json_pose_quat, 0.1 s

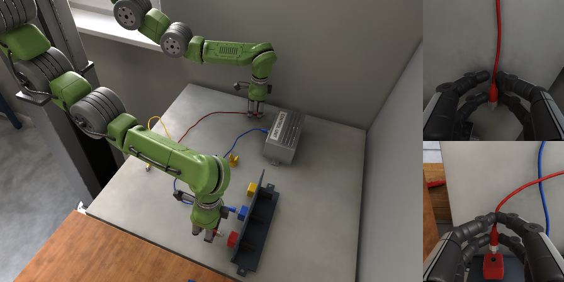R 605 -277 39, -1 0 -100, -3 100 0, 0, tips 18 -2 146, 18 7 147, -18 12 146, -18 -11 145. L 579 262 15, 0 0 -100, -29 96 0, 7, tips 18 10 147, 18 -13 146, -18 -15 147, -18 14 147. Base. Camera 744 -602 773, -25 63 -73, 92 39 1
{"right": {"position": [0.605, -0.277, 0.039], "rotation": [0.004, 0.014, -1.000, -0.001], "gripper": 0.000, "thumb": [0.018, -0.002, 0.146], "index": [0.018, 0.007, 0.147], "middle": [-0.018, 0.012, 0.146], "ring": [-0.018, -0.011, 0.145]}, "left": {"position": [0.579, 0.262, 0.015], "rotation": [0.002, -0.148, 0.989, 0.001], "gripper": 0.007, "thumb": [0.018, 0.010, 0.147], "index": [0.018, -0.013, 0.146], "middle": [-0.018, -0.015, 0.147], "ring": [-0.018, 0.014, 0.147]}, "base": [0.000, 0.000, 0.000]}

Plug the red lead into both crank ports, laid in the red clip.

{"right": {"position": [0.606, -0.276, 0.039], "thumb": [0.018, 0.034, 0.117], "index": [0.018, -0.044, 0.099], "middle": [-0.018, -0.037, 0.103], "ring": [-0.018, 0.037, 0.105]}, "left": {"position": [0.578, 0.261, 0.011], "rotation": [-0.001, -0.149, 0.989, 0.000], "gripper": 0.000, "thumb": [0.018, 0.005, 0.147], "index": [0.018, -0.009, 0.146], "middle": [-0.018, -0.016, 0.146], "ring": [-0.018, 0.015, 0.147]}}
